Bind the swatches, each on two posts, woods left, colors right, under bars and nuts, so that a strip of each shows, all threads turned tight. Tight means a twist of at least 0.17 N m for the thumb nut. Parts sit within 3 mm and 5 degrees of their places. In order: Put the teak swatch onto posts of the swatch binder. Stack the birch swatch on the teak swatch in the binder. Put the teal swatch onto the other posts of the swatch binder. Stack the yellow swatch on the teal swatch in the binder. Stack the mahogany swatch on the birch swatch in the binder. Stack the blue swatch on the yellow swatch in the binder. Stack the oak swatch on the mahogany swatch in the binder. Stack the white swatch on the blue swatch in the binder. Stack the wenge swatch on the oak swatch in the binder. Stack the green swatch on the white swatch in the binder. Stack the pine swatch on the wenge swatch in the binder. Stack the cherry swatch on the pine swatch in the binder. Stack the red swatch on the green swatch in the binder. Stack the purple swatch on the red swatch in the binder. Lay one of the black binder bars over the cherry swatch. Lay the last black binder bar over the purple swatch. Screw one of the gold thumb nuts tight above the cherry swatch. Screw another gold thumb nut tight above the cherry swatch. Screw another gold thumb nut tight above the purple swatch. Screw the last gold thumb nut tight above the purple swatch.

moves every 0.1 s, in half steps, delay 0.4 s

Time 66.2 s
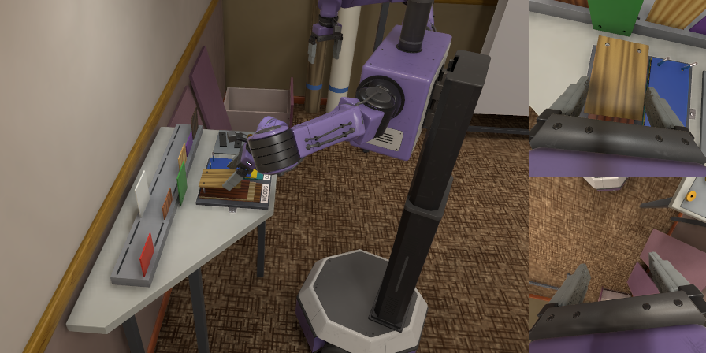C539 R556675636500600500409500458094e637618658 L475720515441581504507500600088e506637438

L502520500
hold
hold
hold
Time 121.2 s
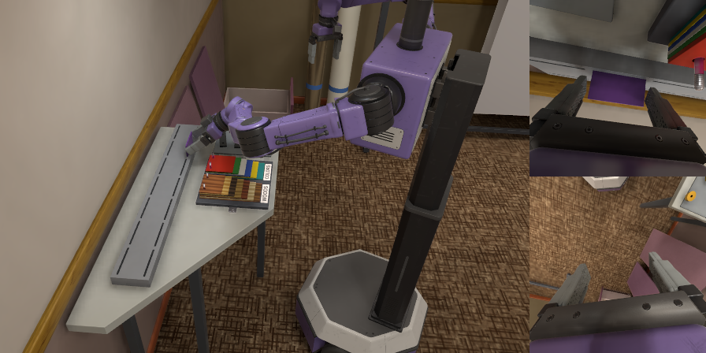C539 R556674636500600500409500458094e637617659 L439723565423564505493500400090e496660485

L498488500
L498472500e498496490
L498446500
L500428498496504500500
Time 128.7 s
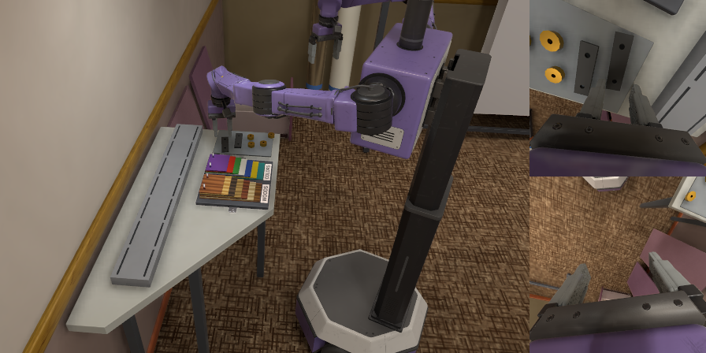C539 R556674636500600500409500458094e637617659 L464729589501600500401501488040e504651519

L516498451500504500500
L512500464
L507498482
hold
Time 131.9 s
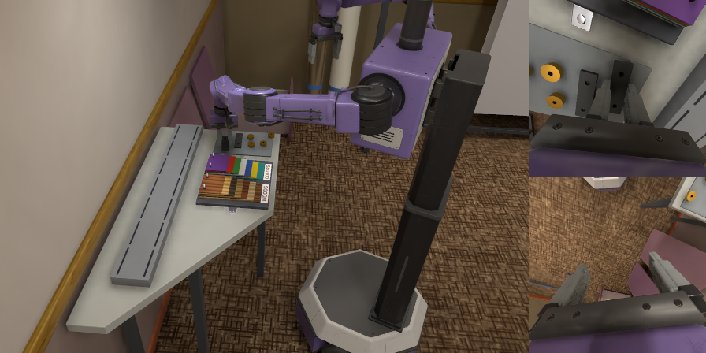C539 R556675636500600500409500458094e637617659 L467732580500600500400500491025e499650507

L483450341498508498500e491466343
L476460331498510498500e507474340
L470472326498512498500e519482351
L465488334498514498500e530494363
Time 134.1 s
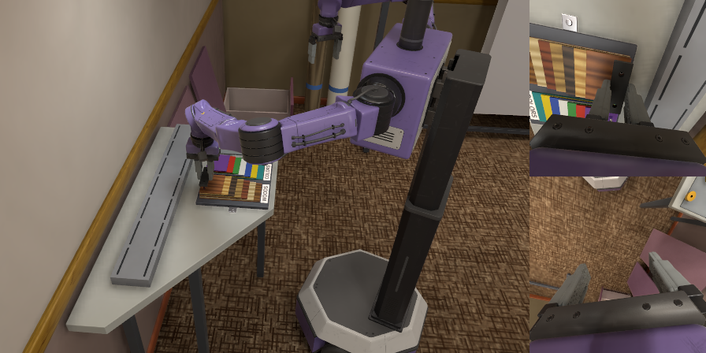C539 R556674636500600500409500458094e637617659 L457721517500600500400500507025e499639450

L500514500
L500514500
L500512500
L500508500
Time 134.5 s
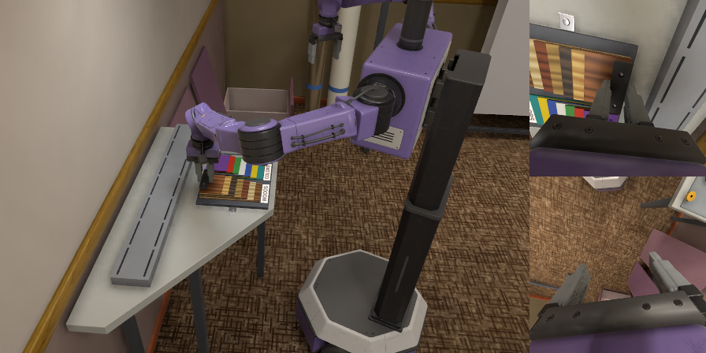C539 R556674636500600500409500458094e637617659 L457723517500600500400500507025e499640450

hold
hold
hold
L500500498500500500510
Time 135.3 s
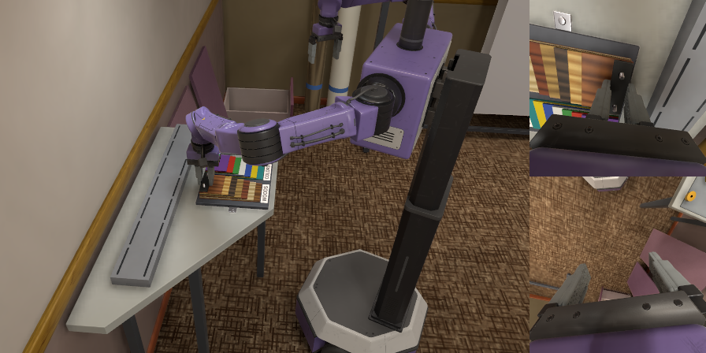C539 R556674636500600500409500458094e637617659 L457726517500600500400500507027e499641451

L500478500e502498494
L505466516e500496500
L514460543500498502500
L527462577500496504503
L537468612
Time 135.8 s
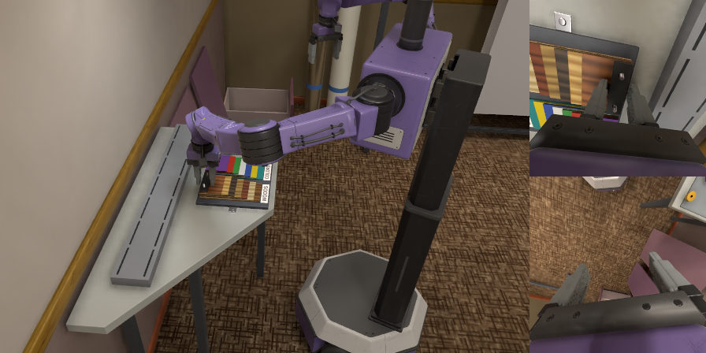C539 R556674636500600500409500458094e637617659 L457726517500600500400500507034e499641451

L546480642500496504500e470494599
L553494665500496502500e470500625
L558510675502494502500e478510641
L560522677502494500500e489518656
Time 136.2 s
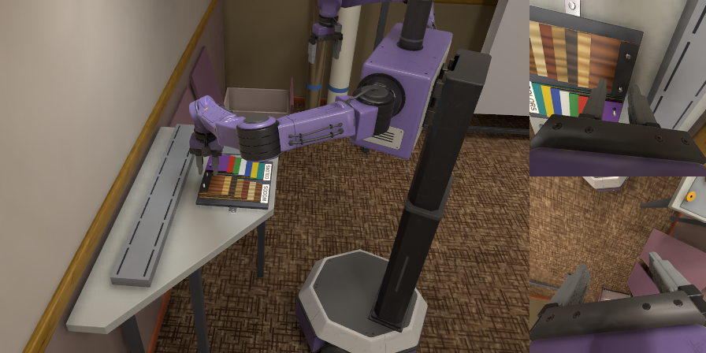C539 R556674636500600500409500458094e637617659 L459720524499600500400499506037e498640453

L558532675502496498500e505526658
L554540669e521534659
L547542650500498496500e533540650
L540542628e542540630
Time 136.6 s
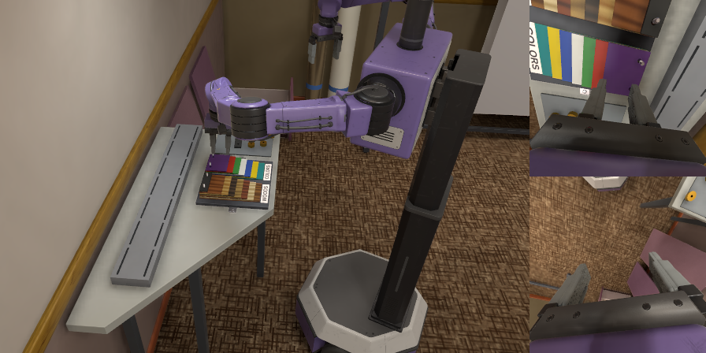C539 R556675636500600500409500458094e637617659 L468719551497600500400497503037e493639472

L528530593
L516518553
hold
L500502502502500500500
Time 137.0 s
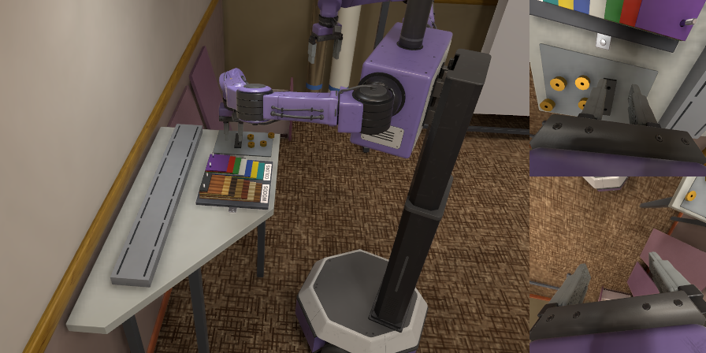C539 R556675636500600500409500458094e637617659 L476725579499600499400499501037e495644498

hold
hold
hold
hold
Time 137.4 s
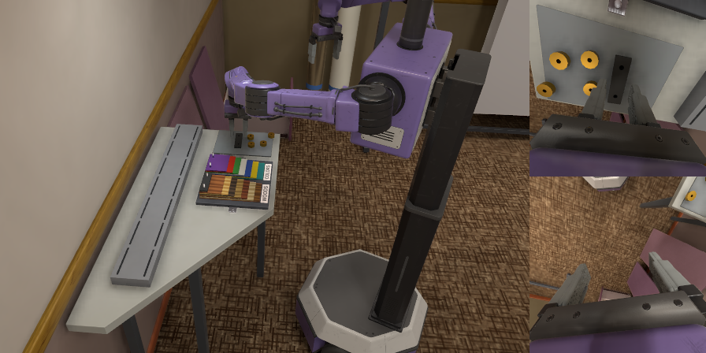C539 R556675636500600500409500458094e637617659 L479728588500600499400500501037e500648511

L500512498
L500524496
L500534496
L500532498
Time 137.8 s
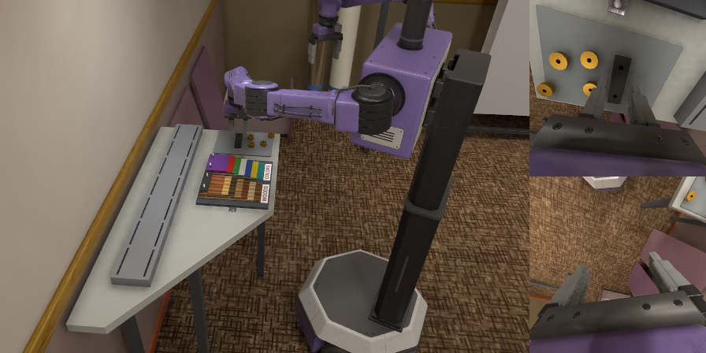C539 R556675636500600500409500458094e637617659 L479728588500600500400500501037e500648511

L500524500
L500514500
L500506500
hold
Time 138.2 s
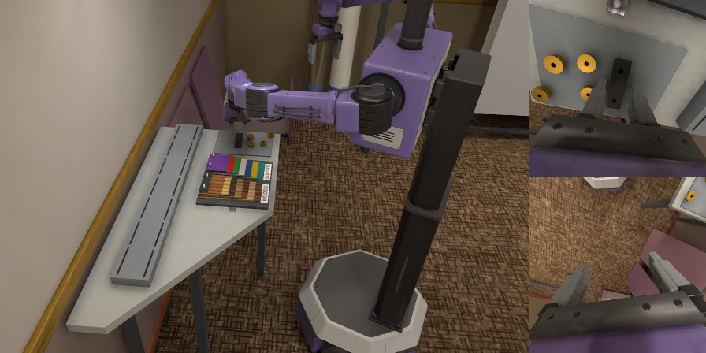C539 R556674636500600500409500458094e637617659 L479732587500600500400500501037e500649511

hold
L500500500500500500482
hold
hold
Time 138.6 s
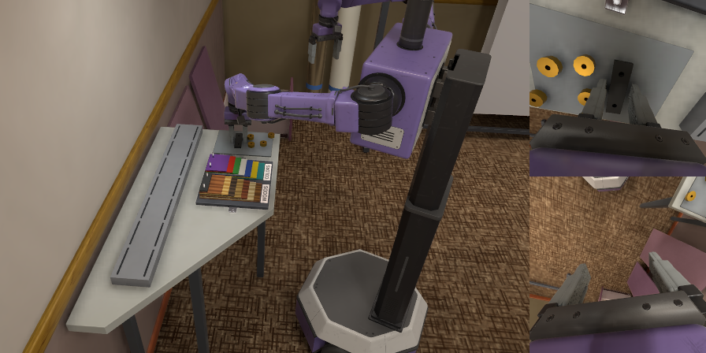C539 R556674636500600500409500458094e637617659 L479734588500600500400500501037e501651512

hold
hold
L500498500500500500492
hold
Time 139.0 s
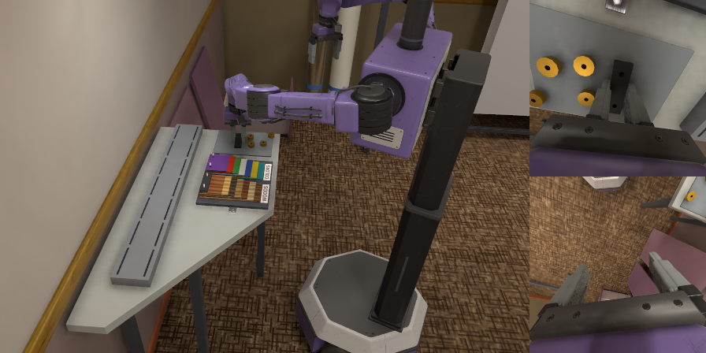C539 R556674636500600500409500458094e637617659 L479735588500600500400500501025e501651512

hold
L500500500
L500498500
L500488500
L498474496
L489458477500502500500e481480469
L480450453e473472441
L465444422500502502500e464466414
L452444400500502502500e465462394
L443450381500504500500e469464386
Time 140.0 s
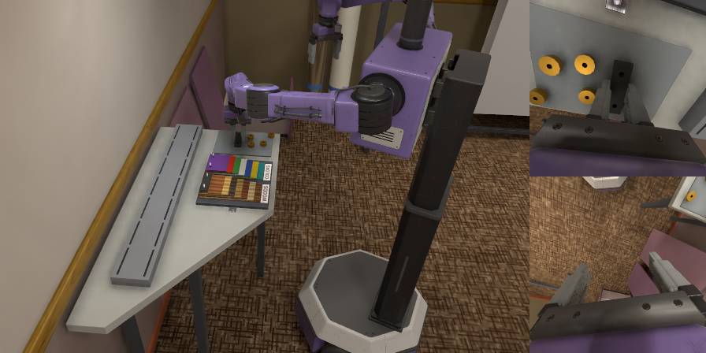C539 R556675636500600500409500458094e637617659 L479733588500600500400500501025e500650511

L440458371500506500500e477472381
L440470369e487482381
L442484373498506498500
L449498390
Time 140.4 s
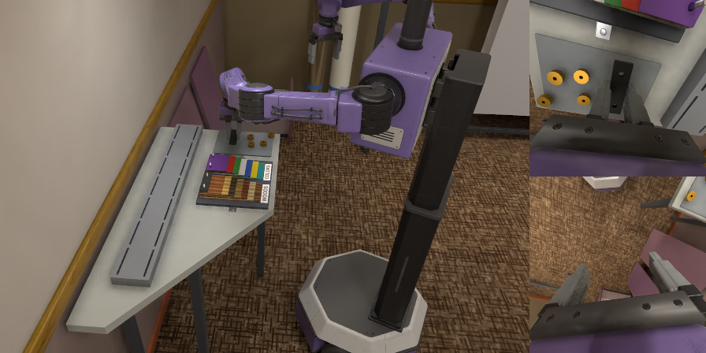C539 R556675636500600500409500458094e637617659 L474724577499600500400499502025e495644499

L458510412498504496500
L474512445
L487508473
L496502492
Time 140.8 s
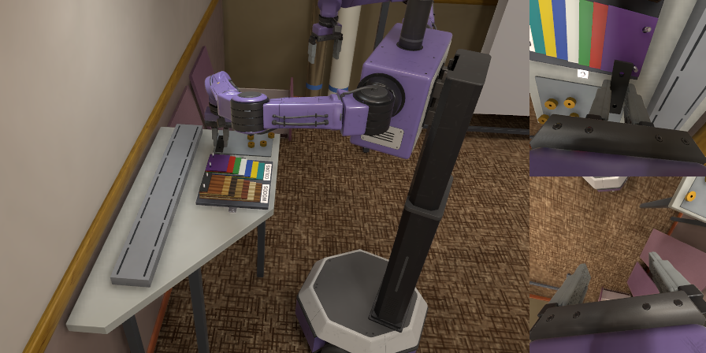C539 R556674636500600500409500458094e637617659 L464718556498600501400498505025e492641479

hold
hold
hold
L500502500
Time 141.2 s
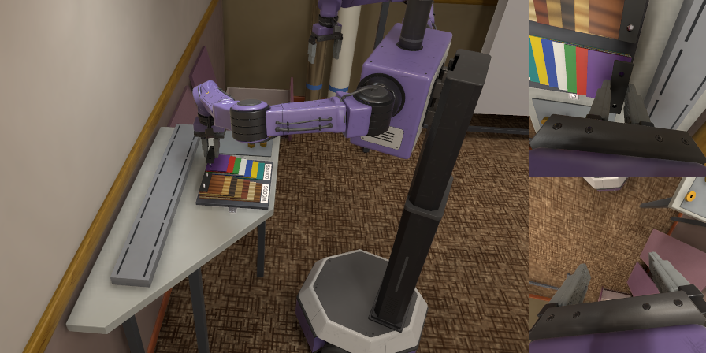C539 R556674636500600500409500458094e637617659 L459720544500600500400500507025e493640471

L500506500
L500510500
L500512500
L500512500
L500512500
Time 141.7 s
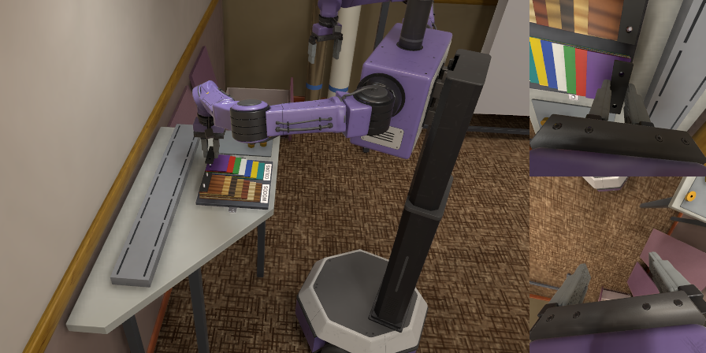C539 R556674636500600500409500458094e637617659 L459720544500600500400500507025e493640471

L500512500
L500514500
L500514500
L500514500
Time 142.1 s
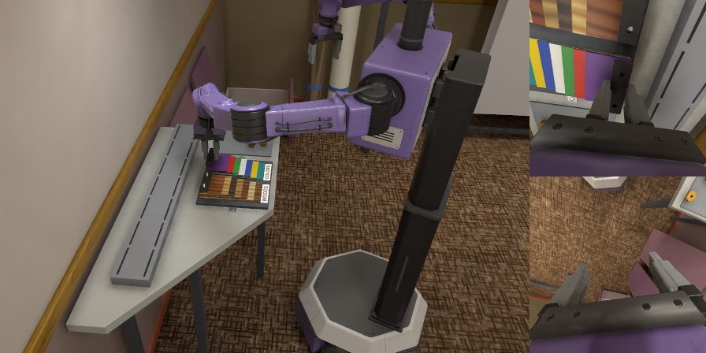C539 R556674636500600500409500458094e637617659 L459722544500600500400500507025e493641472

L500512500
L500512500e502512498
L500510500
hold
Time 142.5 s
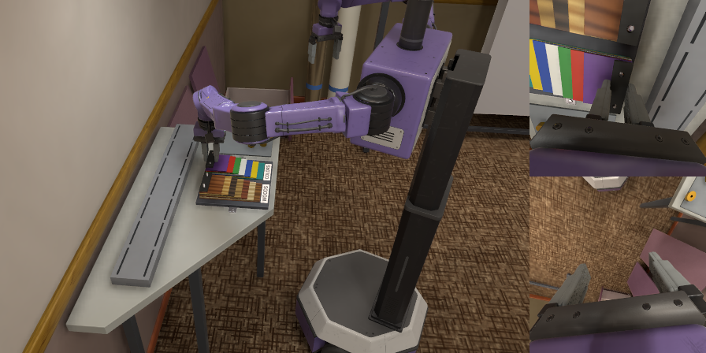C539 R556674636500600500409500458094e637617659 L459724544500600500400500507025e493642472

L500502500
hold
hold
L500500500500500500510
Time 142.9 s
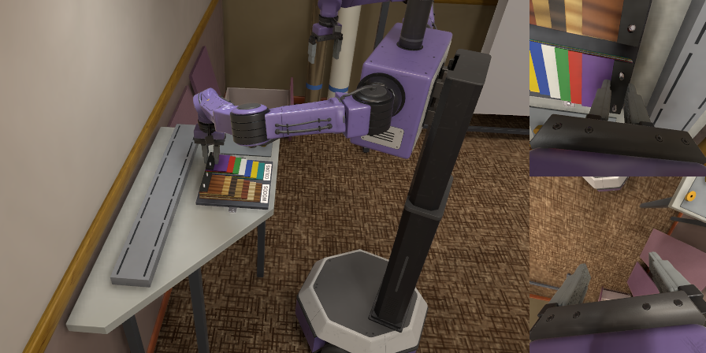C539 R556674636500600500409500458094e637617659 L459726544500600500400500507025e493644473

L500500500500500500509
hold
hold
L500496500
L500484500
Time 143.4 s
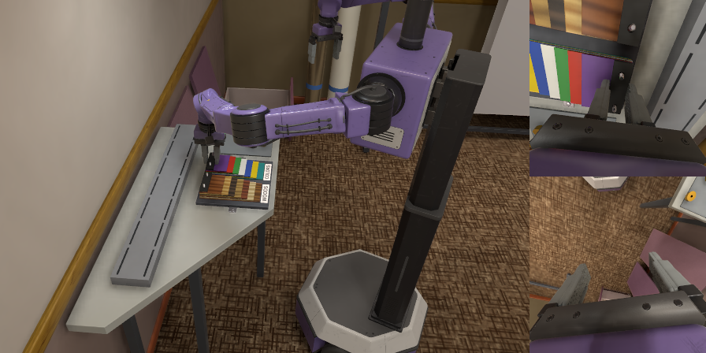C539 R556674636500600500409500458094e637617659 L459726544500600500400500507035e493644473

L502470504500496500500
L511458519500482502500
L522454539500462504506
L543464564502434504500e496472536
L562478583502410502500e495476556
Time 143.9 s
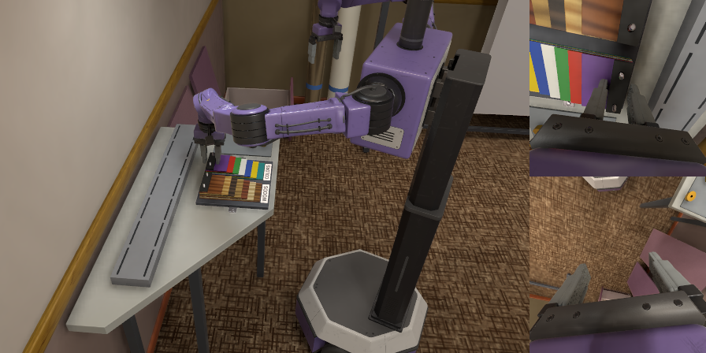C539 R556674636500600500409500458094e637617659 L459726544500600500400500507034e493644473

L584502596502390500500e499484574
L597518602502378500500e504486590
L605534603502372498500e508494598
L604542599502376498500e514498599
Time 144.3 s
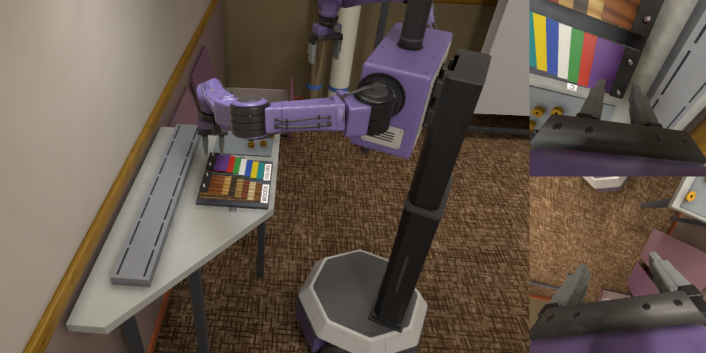C539 R556674636500600500409500458094e637617659 L462719549499600500401499488040e492639475

L592544584502390496500e518504591
L575538567502412498500e519504577
L548524542502444498500e514504545
L523512519
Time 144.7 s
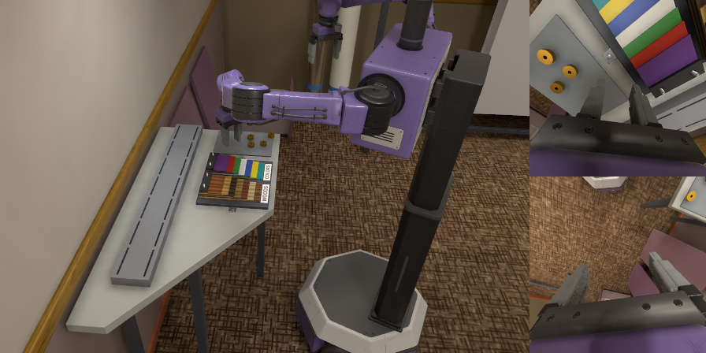C539 R556674636500600500409500458094e637617659 L476721566498600500429498430040e493637489

hold
hold
hold
L500502500
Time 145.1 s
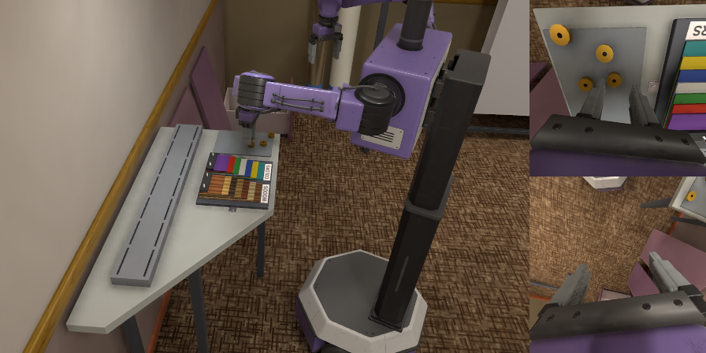C539 R556675636500600500409500458094e637617659 L490727579500600499476499403040e496637503

L500510500
L500522498
L500530498
L500530498
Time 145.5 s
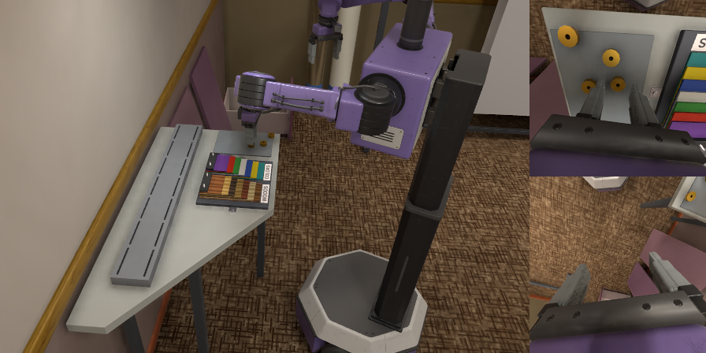C539 R556674636500600500409500458094e637617659 L491728579500600500480500402040e496637503

L500522500
L500514500
hold
hold
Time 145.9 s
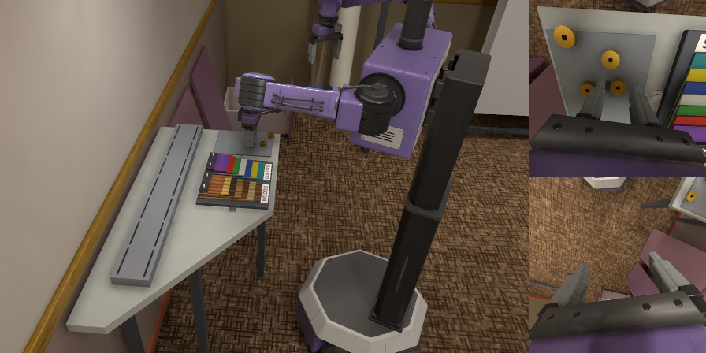C539 R556674636500600500409500458094e637617659 L491730579500600500480500402040e496639504

L500500500
L500500500500500500479
hold
hold
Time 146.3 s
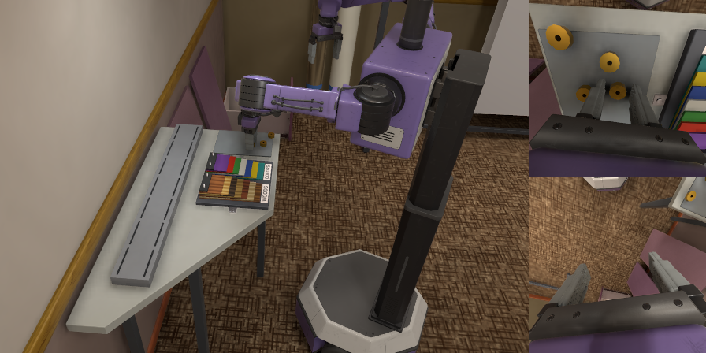C539 R556674636500600500409500458094e637617659 L491734579500600500480500402040e496640505

hold
L500500500500500500492
hold
hold
